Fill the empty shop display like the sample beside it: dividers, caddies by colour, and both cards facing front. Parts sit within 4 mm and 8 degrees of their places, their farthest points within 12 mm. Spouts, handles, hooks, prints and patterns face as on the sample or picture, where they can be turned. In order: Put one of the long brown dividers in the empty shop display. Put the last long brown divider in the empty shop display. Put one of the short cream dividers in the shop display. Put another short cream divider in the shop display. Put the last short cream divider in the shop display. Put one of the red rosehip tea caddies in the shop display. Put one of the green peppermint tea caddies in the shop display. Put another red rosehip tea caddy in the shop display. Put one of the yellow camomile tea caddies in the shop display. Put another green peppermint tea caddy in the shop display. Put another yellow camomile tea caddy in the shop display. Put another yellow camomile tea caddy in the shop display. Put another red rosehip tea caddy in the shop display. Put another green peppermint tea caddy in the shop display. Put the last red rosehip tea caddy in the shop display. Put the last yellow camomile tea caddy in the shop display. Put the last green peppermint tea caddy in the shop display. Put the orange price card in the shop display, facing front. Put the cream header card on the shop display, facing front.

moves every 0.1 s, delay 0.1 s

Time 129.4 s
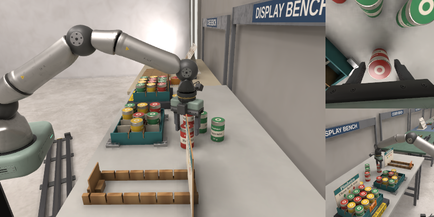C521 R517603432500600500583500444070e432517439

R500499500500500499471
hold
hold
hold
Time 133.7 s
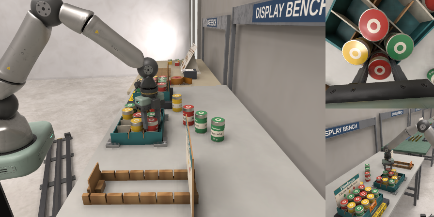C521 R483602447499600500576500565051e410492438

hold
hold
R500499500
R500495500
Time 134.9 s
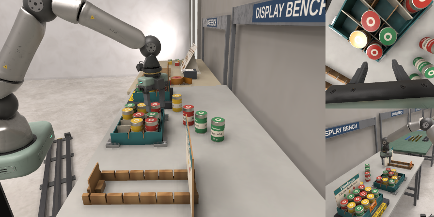C521 R490583447503600497574500568059e406489438

R554506494493493493500
R556508493493493493500
R557509493493493492500
R558510493493493492500
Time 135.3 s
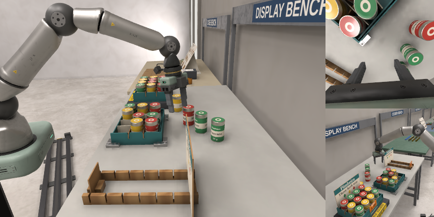C521 R514585445512599489567500575070e420502440

R557509493494493492500
R553508494495493492500
R548507494495494492500
R537505496496496494500
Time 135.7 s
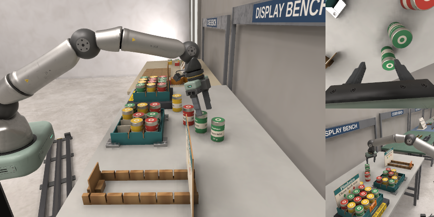C521 R538589443525595482558500581070e434522442

R525504497497497496500
R512502498
R504501499
hold
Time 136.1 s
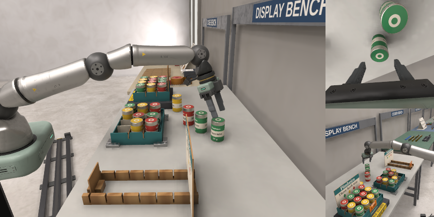C521 R549590442531593480554500584070e441540443

hold
R500507500
R501515500
R501524500
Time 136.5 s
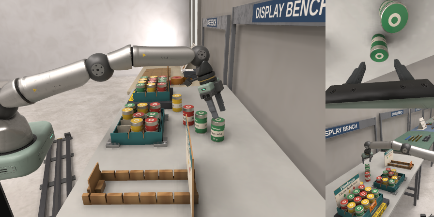C521 R550591442531593480554500584070e441540443

R501528500
R500522500
R500513500
R500505500
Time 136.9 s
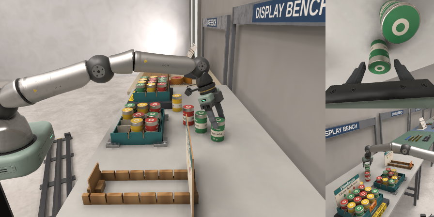C521 R550602442531593480554500584070e442542443

hold
hold
R500500500500499500471
hold
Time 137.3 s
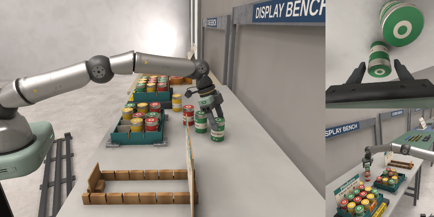C521 R550603442531593480554500584070e442542443

hold
hold
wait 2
R499495500
R499489501500501500500
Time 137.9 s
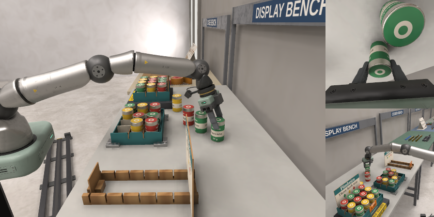C521 R550603442532593480554500584051e442542443

R496477503500502500500
R493467505500504500500
R487457507500506500500
R483455509500508500500
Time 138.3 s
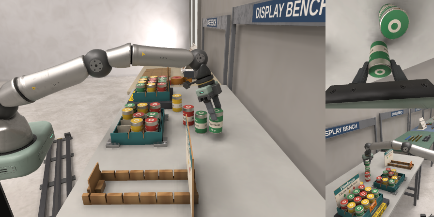C521 R547592443531593478558500582051e440537444

R477459512500510500500
R473468515500513500500
R468480518500515500500e479466520
R465491520500517501500
